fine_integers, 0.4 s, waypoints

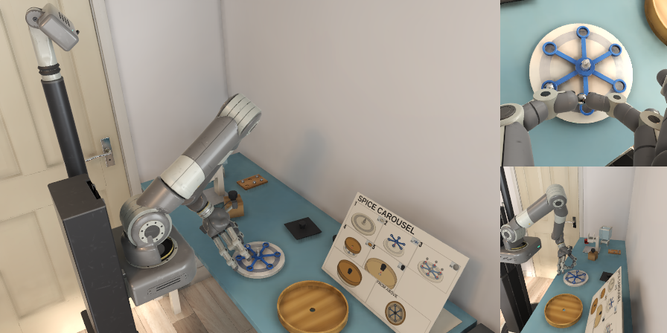R 404 107 69, 48 -39 -78, -52 -85 10, 8, tips 0 -19 158, 30 100 173, 0 12 161, -30 100 174. Camera -187 -1024 1073, 44 76 -47, 85 -52 -5
40430,10722,6878,26462,-7051,8676,814,0,-1923,15803,3035,9985,17334,0,1222,16092,-3034,9986,17404

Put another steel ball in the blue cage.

38610,9519,3811,26236,-7802,8135,0,0,-1541,15589,3034,9991,17328,0,623,15767,-3034,9964,17417
